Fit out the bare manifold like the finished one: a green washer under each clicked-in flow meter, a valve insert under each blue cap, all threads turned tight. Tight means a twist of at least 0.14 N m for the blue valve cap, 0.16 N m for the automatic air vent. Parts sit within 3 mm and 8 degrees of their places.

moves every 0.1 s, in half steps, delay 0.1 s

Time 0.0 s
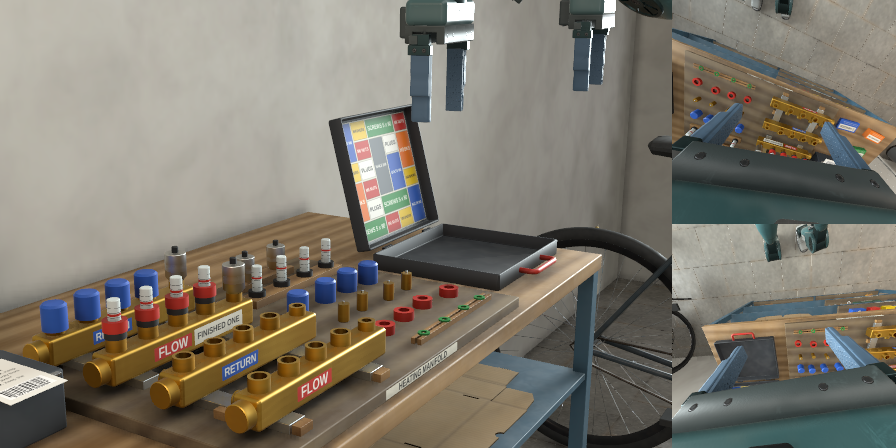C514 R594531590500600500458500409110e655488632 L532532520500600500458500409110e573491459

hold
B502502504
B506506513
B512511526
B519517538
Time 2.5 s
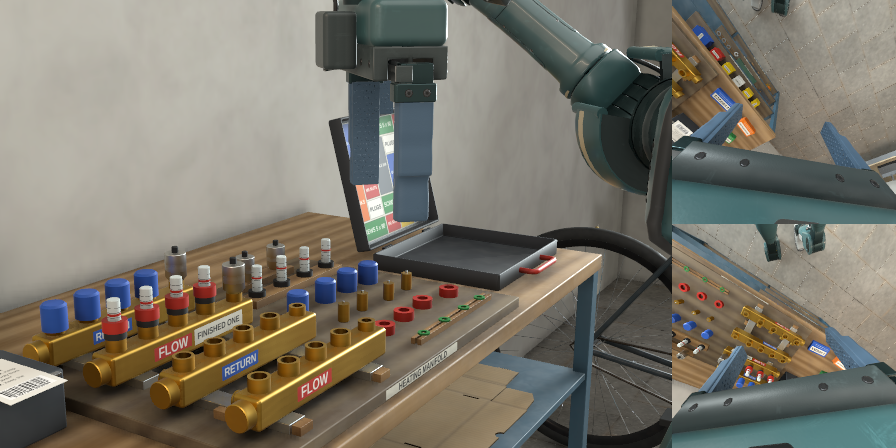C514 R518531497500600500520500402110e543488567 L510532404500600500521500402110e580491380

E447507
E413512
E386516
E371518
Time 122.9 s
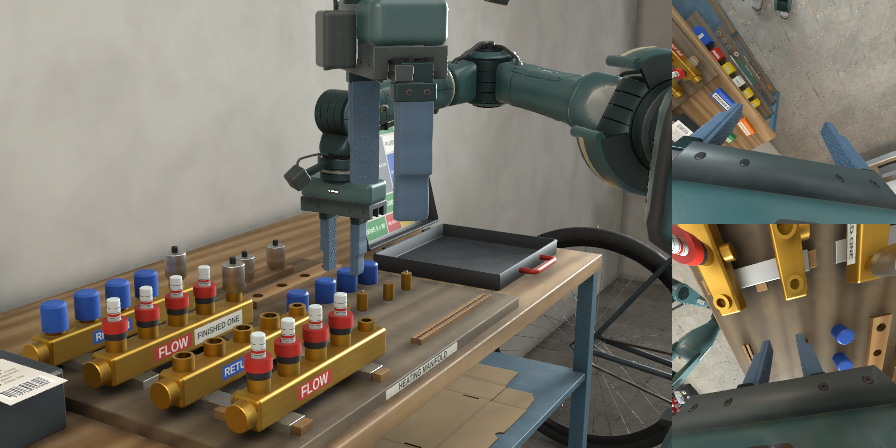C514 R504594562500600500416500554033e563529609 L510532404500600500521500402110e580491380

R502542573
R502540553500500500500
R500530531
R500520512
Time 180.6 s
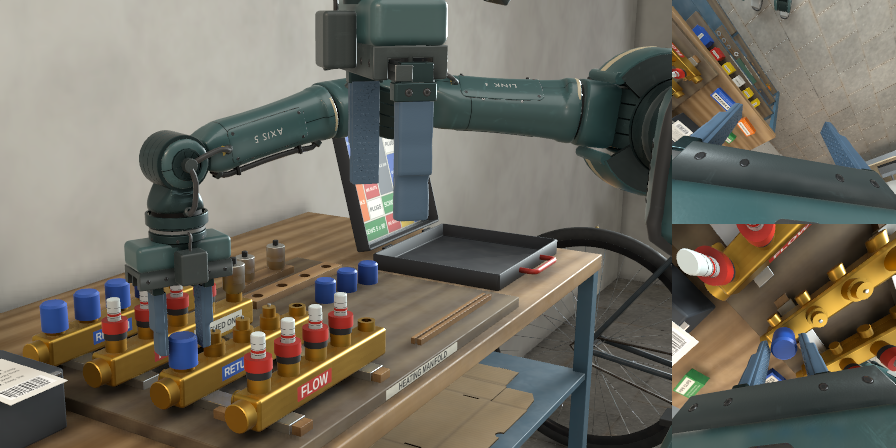C514 R457598500500600500565500576040e520529539 L510532404500600500521500402110e580491380

R500500500500398500500
R500500500500398500500
R500500500498400501500
R500500500500400500500
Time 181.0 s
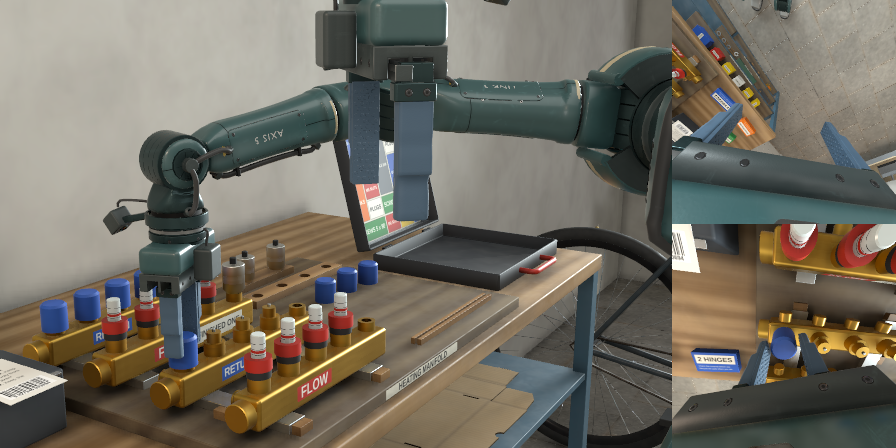C514 R457598500500600500504500600040e520530540 L510532404500600500521500402110e580491380

R500500500500402500500e499500498
R500500500500404500500
R500500500500422500500
R500500500500446500485
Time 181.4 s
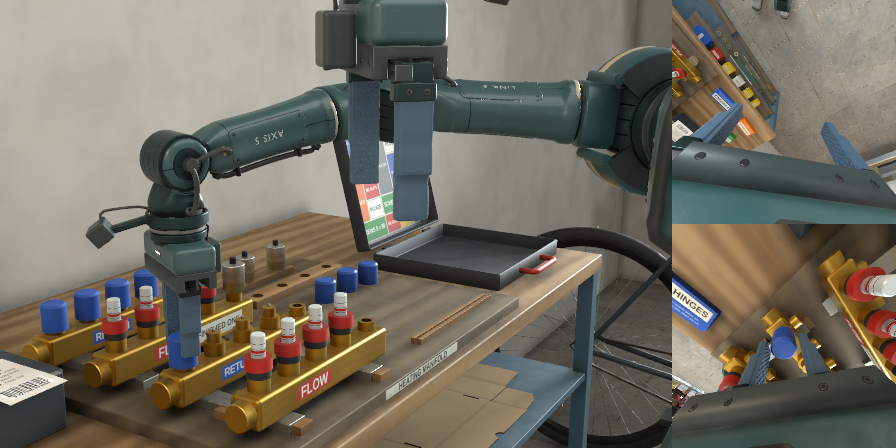C514 R458598500500600500439500580040e520531540 L510532404500600500521500402110e580491380

R500500500500470500500
R500500500500492500500
R500500500500524500500
R500500500500552500500
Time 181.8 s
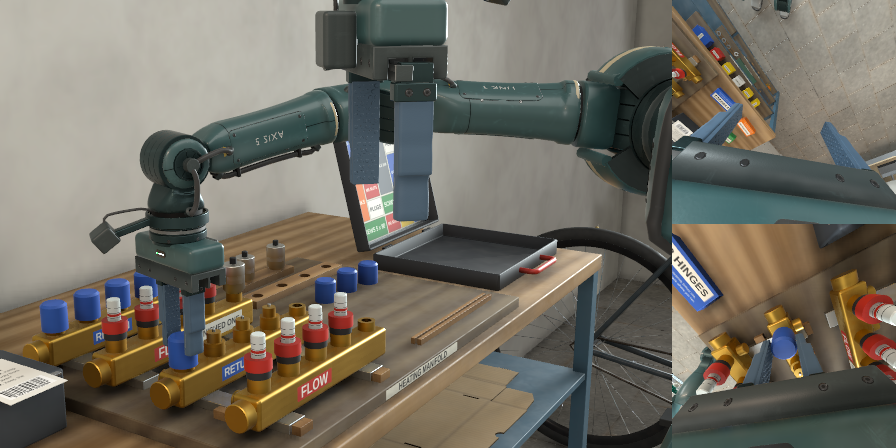C514 R457598500500600500435500576033e520531540 L510532404500600500521500402110e580491380

R500500500500574500492
R500500500500588500500
R500500500500594500500
R500500500500596500500
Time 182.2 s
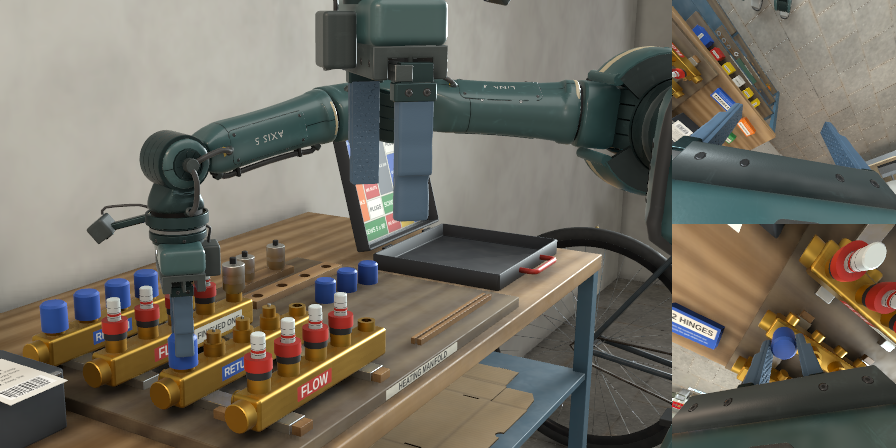C514 R457598500500600500501500600032e520530540 L510532404500600500521500402110e580491380

R500500500500598500500e502488496
R500500500500596500500
R500500500500594500500
R500500500500596500500
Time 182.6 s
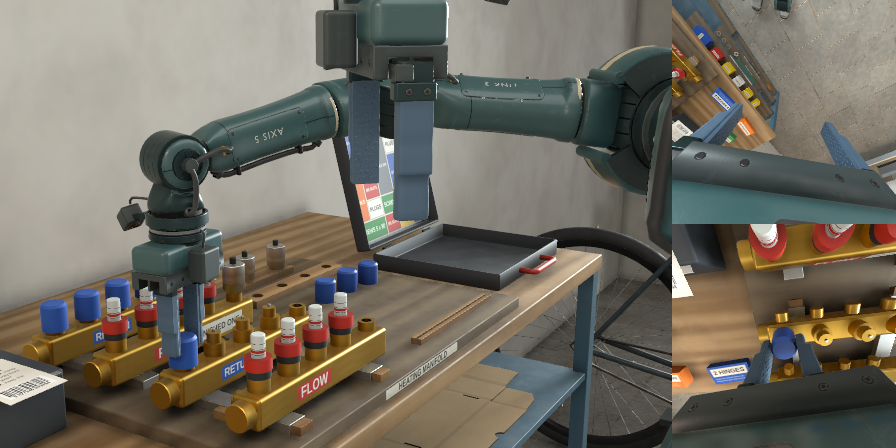C514 R457598500500600500560500580032e520529539 L510532404500600500521500402110e580491380

R500500500500596500500
R500500500500596500500
R500500500500596500500
R500500500500592500500
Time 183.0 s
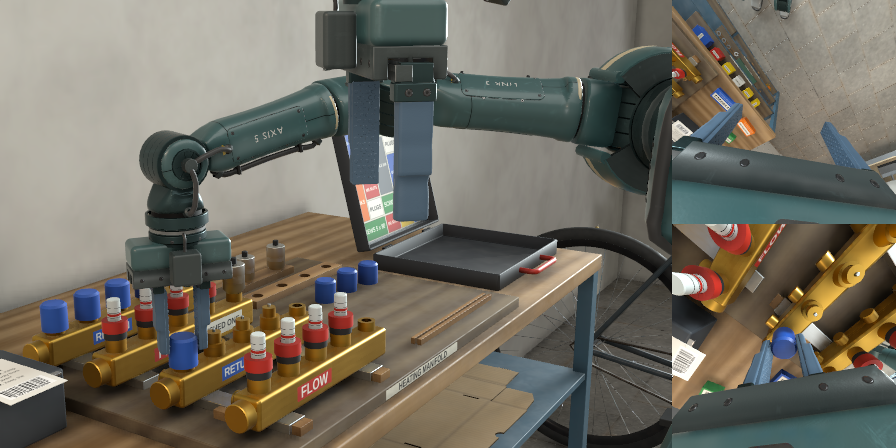C514 R457598500500600500599500511032e520528538 L510532404500600500521500402110e580491380

R500500500500574500500
R500500500500552500500
R500500500500528500500
R500500500500510500500
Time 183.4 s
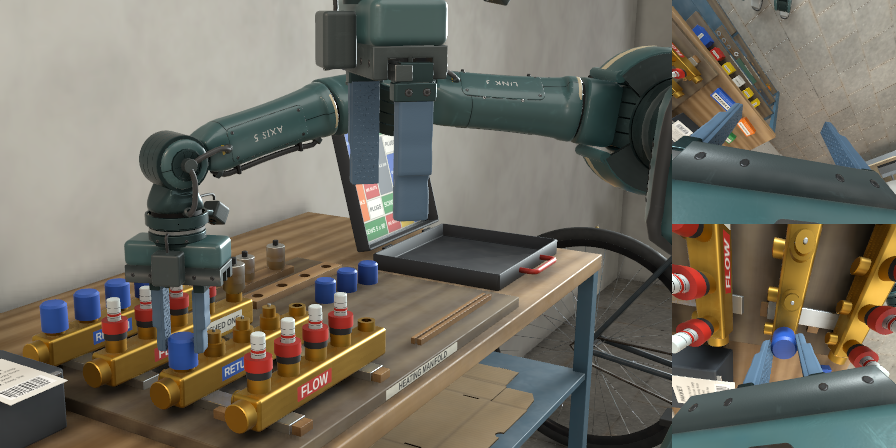C514 R457598500500600500598500480033e520528538 L510532404500600500521500402110e580491380

hold
hold
R501500502500504500510
R501500502500502500508
hold
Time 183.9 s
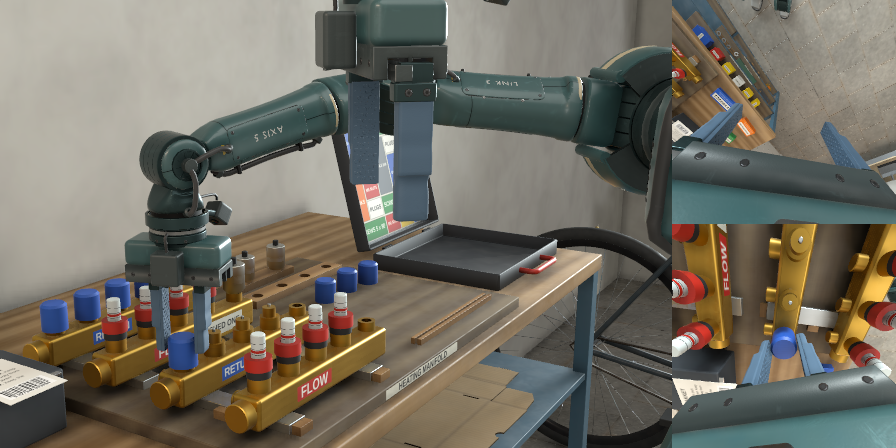C514 R458598500500600500598500479040e520528539 L510532404500600500521500402110e580491380

hold
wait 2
R503484510500492500509
R509468523500478500500
R519462551500456500500
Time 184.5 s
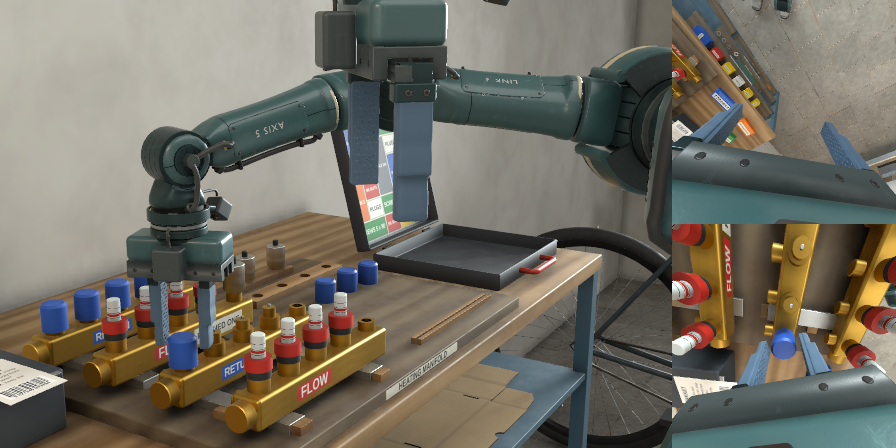C514 R459593504500600500600500491049e521525542 L510532403500600500521500402110e580491380

R531468577500436500500
R535476596500426500500
R539482603500422500500e534474606
R541488602500424500500
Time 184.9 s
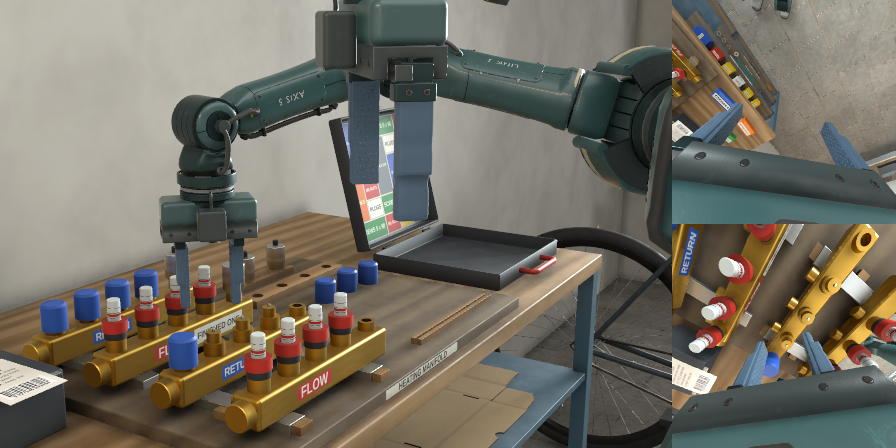C514 R467588525499600500589501545049e526518564 L510532404500600500521500402110e580491380

R542492603502422499500
R542494603502420499500
R539496603501420497500
R540500604499420498500
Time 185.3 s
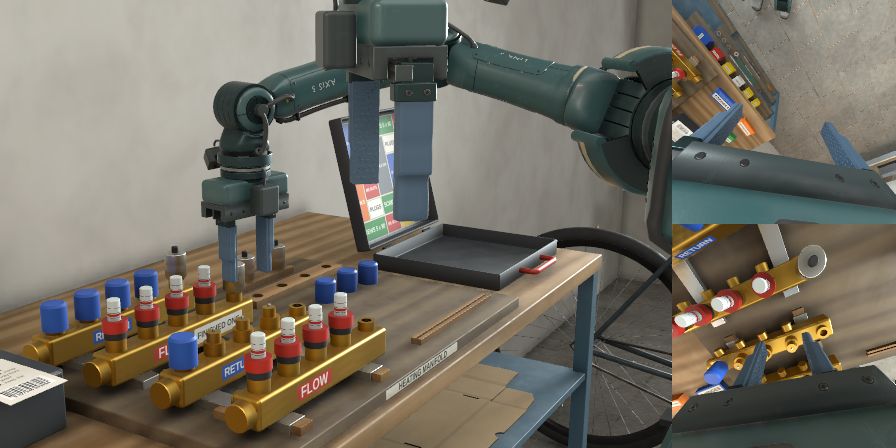C514 R475587545500600500555500584049e537518585 L510532404500600500521500402110e580491380

R542504603500422500500
R541506602502422499500
R539508603502420499500e560518557
R539512603500420500500e565520554
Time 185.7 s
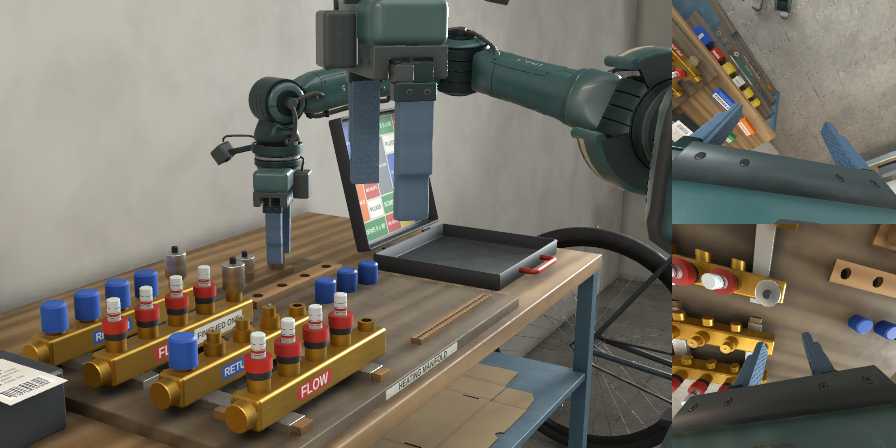C514 R484588567500600500498500600049e551523600 L510532404500600500521500402110e580491380

R541516602500420500500
R541522602502422499500
R538530597502422499500
R533540585500424500500
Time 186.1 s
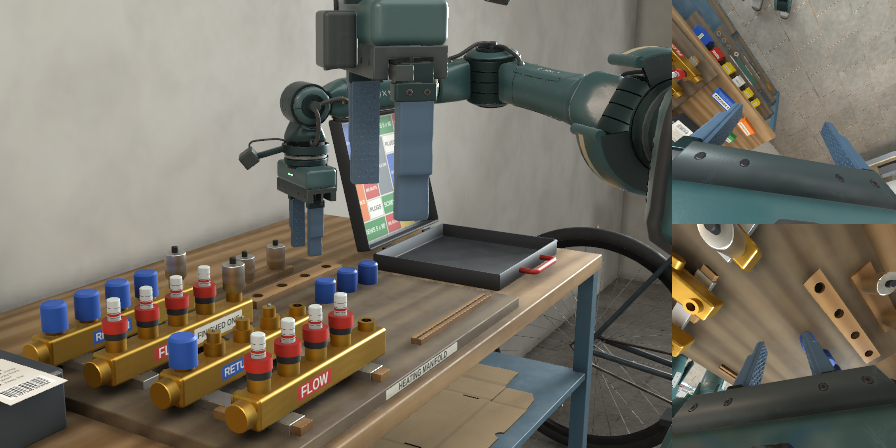C514 R492593589500600500442500582049e564529610 L510532404500600500521500402110e580491380

R528548569500430500500
R516540542502452499500
R506530517502474499500
R500518504500488500500
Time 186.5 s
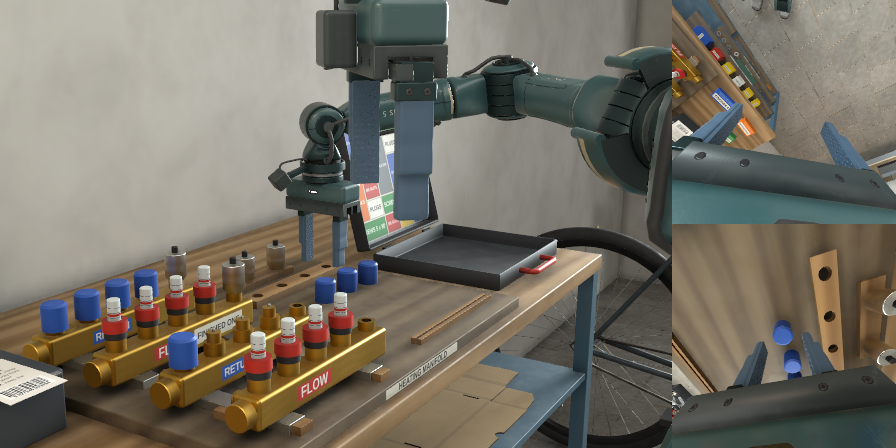C514 R496602600500600500416500554049e569533612 L510532404500600500521500402110e580491380

R500510500
hold
hold
hold
R503512498
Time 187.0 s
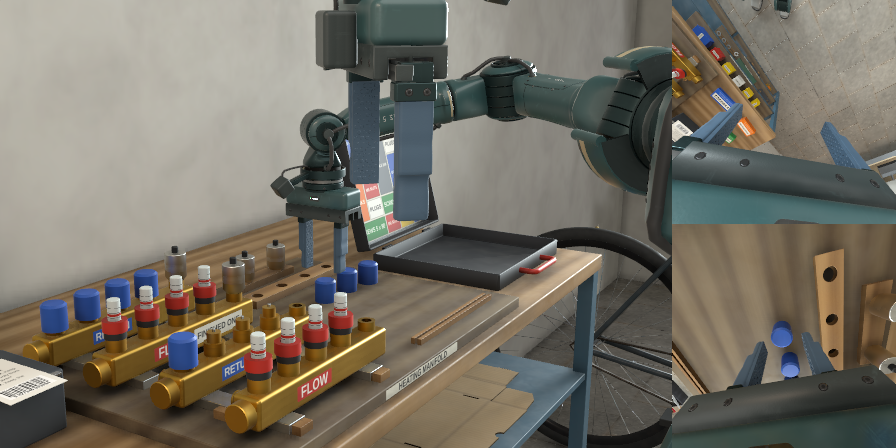C514 R496603600500600500415500553049e569533612 L510532404500600500521500402110e580491380

R505526497500502500492
R504536500
R502536499
R500524500
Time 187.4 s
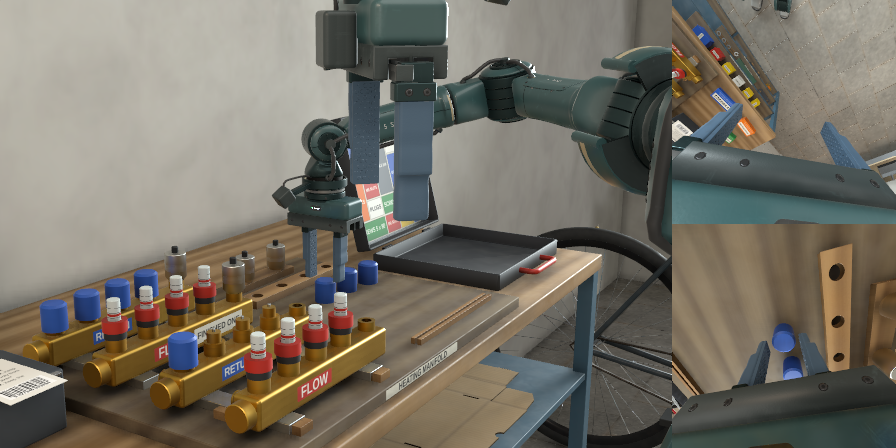C514 R497610599500600500416500554041e568534612 L510532404500600500521500402110e580491380

R500512500
hold
hold
R500498500500500500484
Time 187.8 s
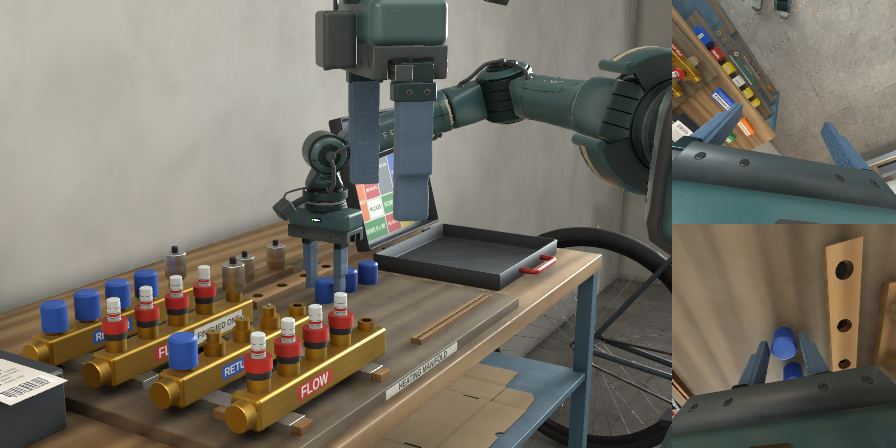C514 R497611599500600500416500554041e568534611 L510532404500600500521500402110e580491380

R500500500
hold
hold
hold
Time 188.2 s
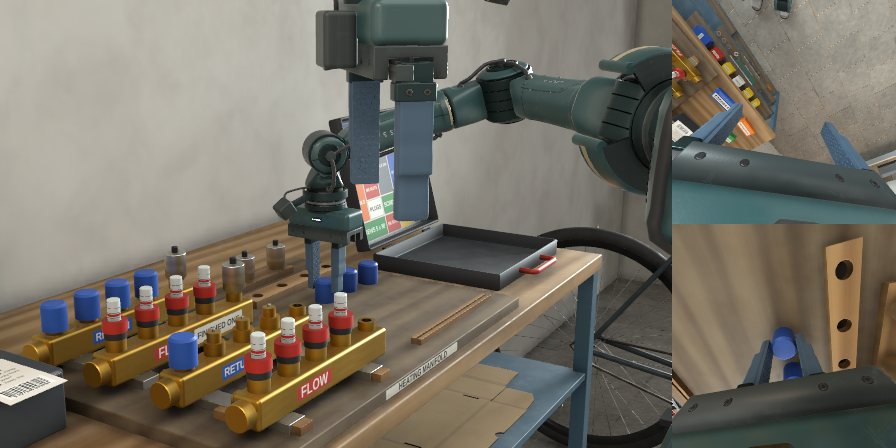C514 R497611599500600500416500554033e568534611 L510532404500600500521500402110e580491380

R500500500500500500492
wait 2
R498480492500490500500
R493460481500476500500
R483446457500454500500
R475446431500434500500
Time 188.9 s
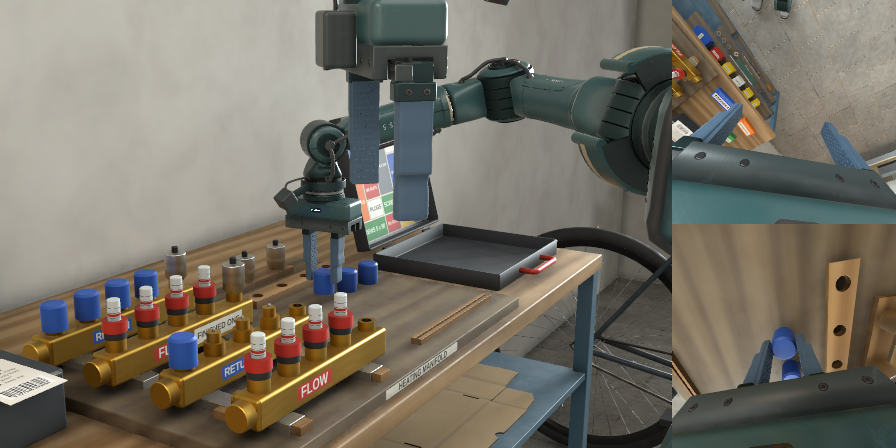C514 R496604594500600500407500537033e567533611 L511532404500600500521500402110e580491380

R469452414502424499500
R467460408500420500500
R466468406500418500500
R465472404500418500500
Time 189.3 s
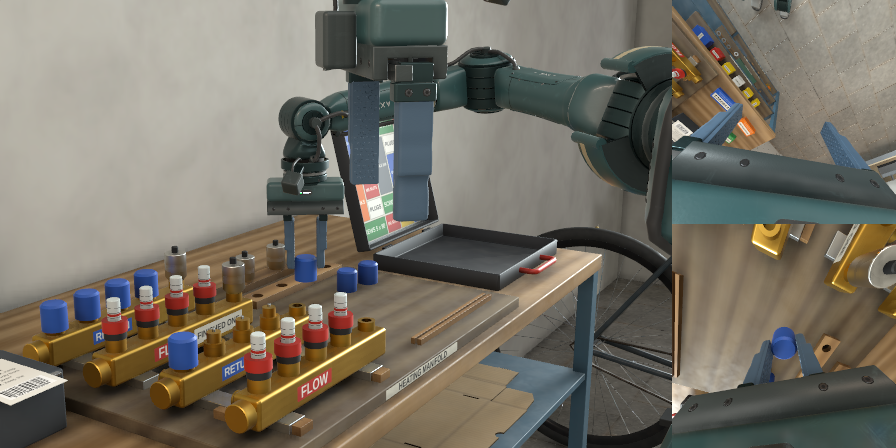C514 R488594572500600500404500470033e556528605 L510532404500600500521500402110e580491380

R464476402499420498500
R462478403500422500500
R464480402498420501500
R465482404498420501500
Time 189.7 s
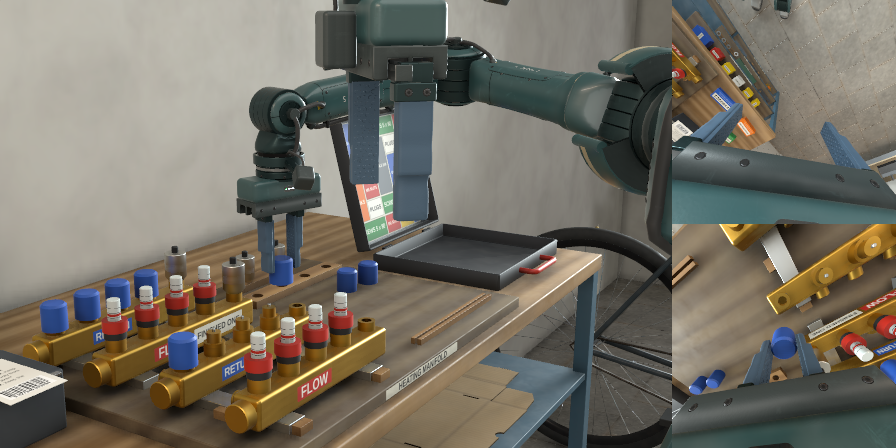C514 R481590553500600500433500426033e543525594 L510532404500600500521500402110e580491380

R464484402500418500500
R464484402500418500500
R463486401500420500500
R466490401500420500500e455494418
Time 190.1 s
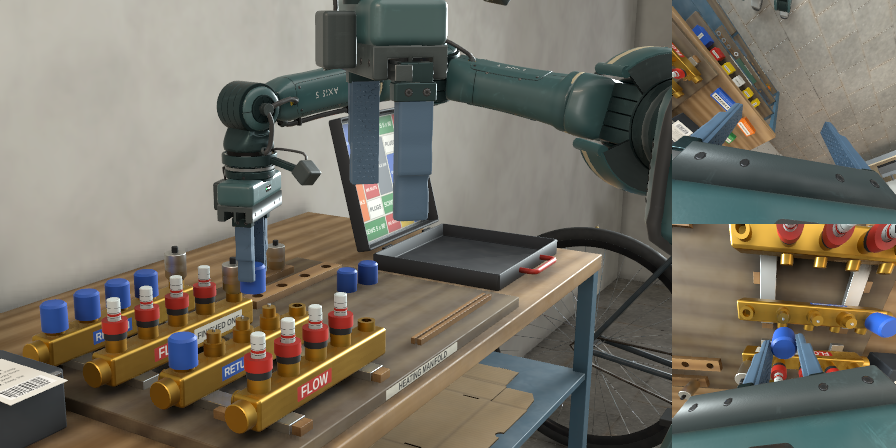C514 R472586529501600500496500400033e531524578 L510532404500600500521500402110e580491380

R467490408500422500500e462496418
R470492415498426501500e470500424
R478498436498446501500
R484502463501468502500
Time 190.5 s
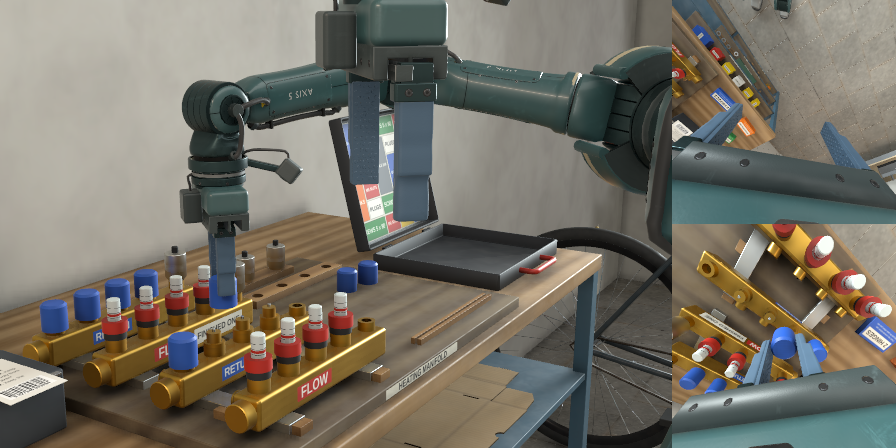C514 R466585514500600500539500408033e524524561 L510532403500600500521500402110e580491380

R492506484500484500500
R497506495
R500504500
hold
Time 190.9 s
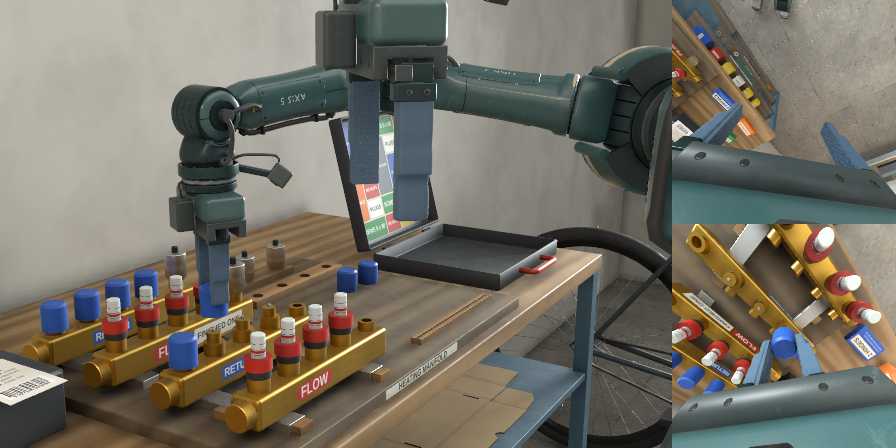C514 R465586511501600500546500411033e523525559 L510532404500600500521500402110e580491380

hold
hold
R497514502
R497526502
R498534501
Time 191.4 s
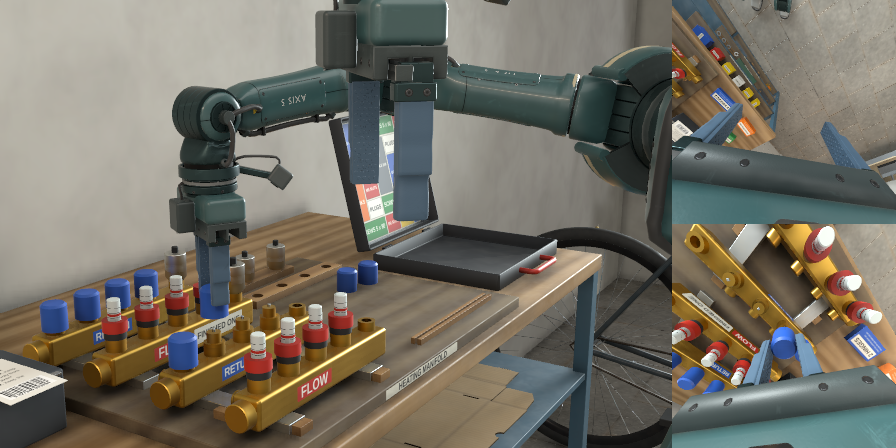C514 R465588512500600500545500411033e523526558 L510532404500600500521500402110e580491380

R500534500501502502500
R500528500501516502500
R501520502500534500500
R500512500498560501500
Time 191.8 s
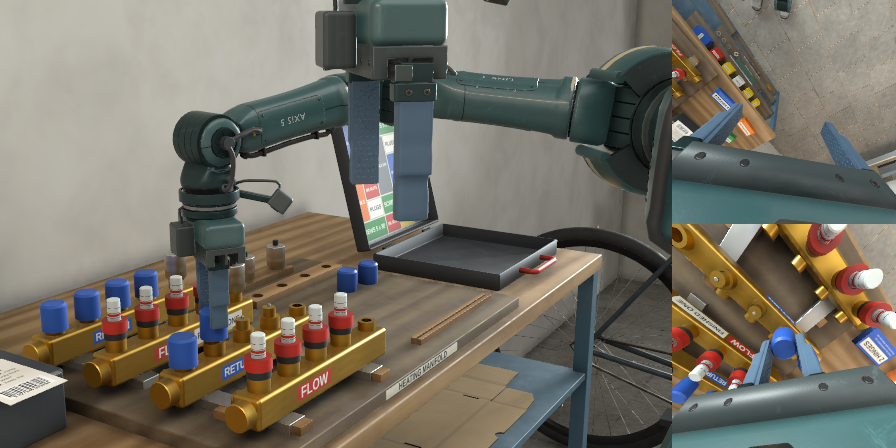C514 R465595512500600500537500407033e523529558 L510532404500600500521500402110e580491380

R500504500498582501500
R500498500500598500500
R500498500500598500500
R500504500500576500500
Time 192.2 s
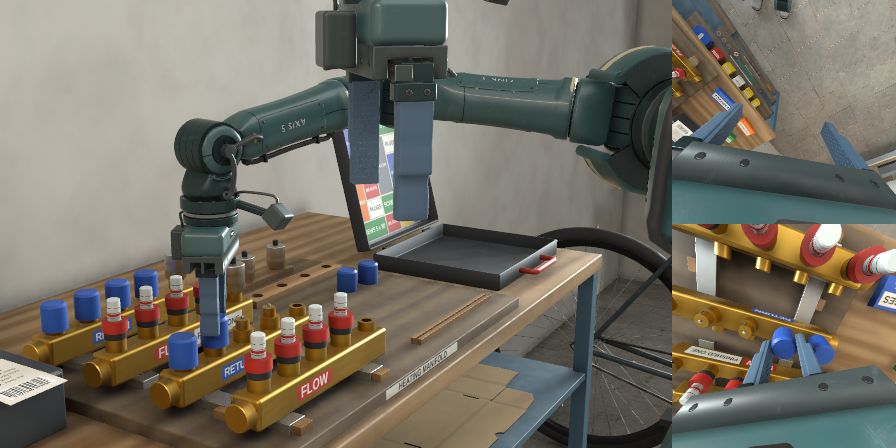C514 R465596512500600500475500403033e523528559 L510532404500600500521500402110e580491380

R500508500500550500500
R500508500500540500500e500494496
R500504500500540500500
R500504500500548500500
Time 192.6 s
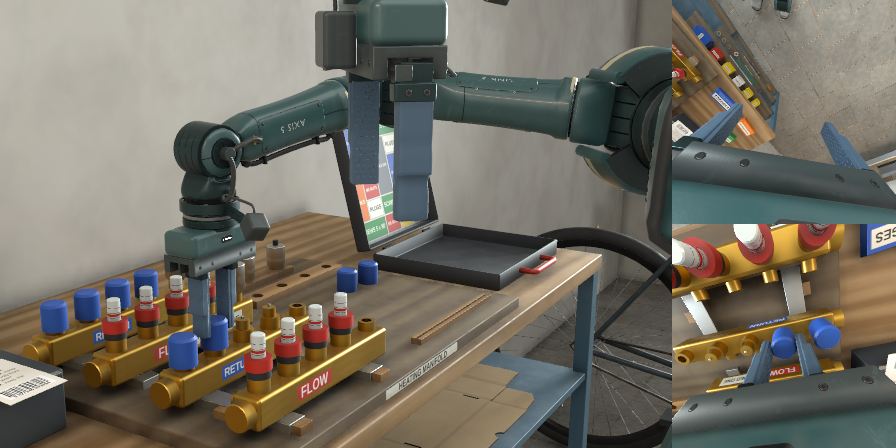C514 R465597512500600500439500421033e523528558 L511532404500600500521500402110e580491380

R500504500500560500500
R500504500500578500500
R500504500500594500500
R500504500500598500500
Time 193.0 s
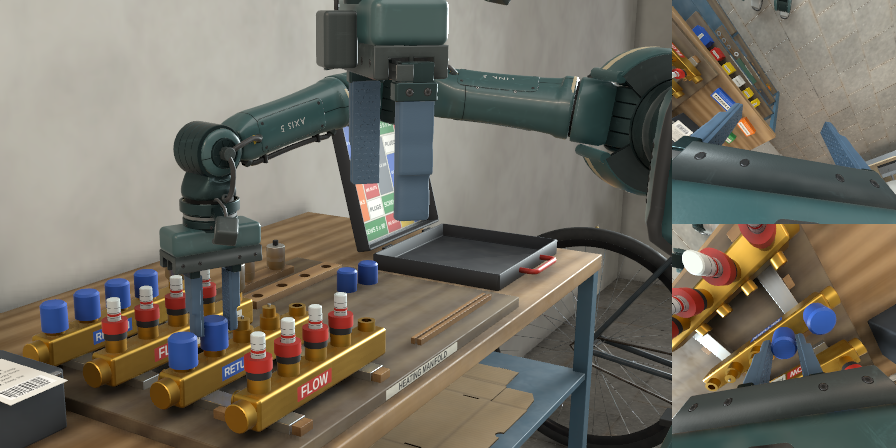C514 R465597512500600500408500461033e523527558 L511532404500600500521500402110e580491380

R500504500500600500500
R500504500500600500500
R500504500500600500500e499490494
R500504500500602500500
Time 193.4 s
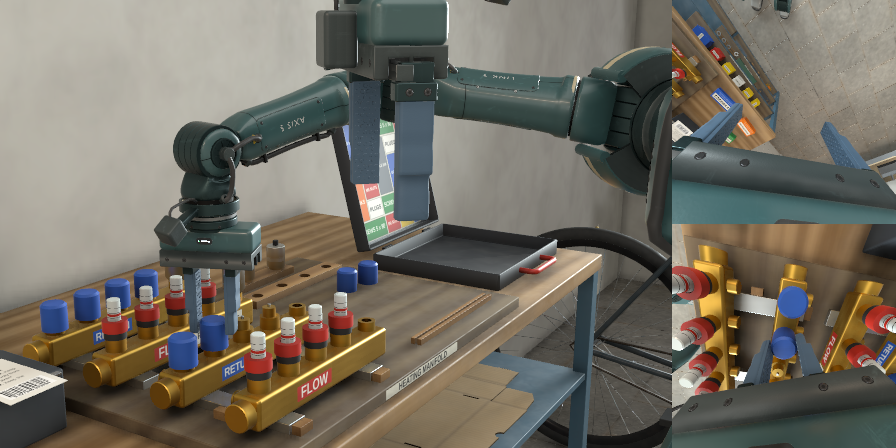C514 R465597512500600500410500543033e523526557 L511532404500600500521500402110e580491380

R500504500500602500500
R500504500500600500500
R500504500500600500500
R500504500500600500500
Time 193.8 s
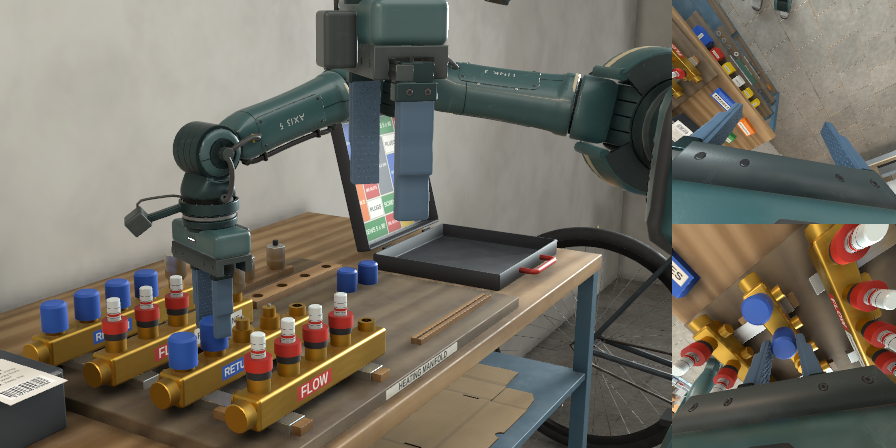C514 R465597512500600500457500590033e523524556 L511532404500600500521500402110e580491380

R500504500500600500500e501488495
R500504500500600500500
R500504500500600500500
R500504500500602500500
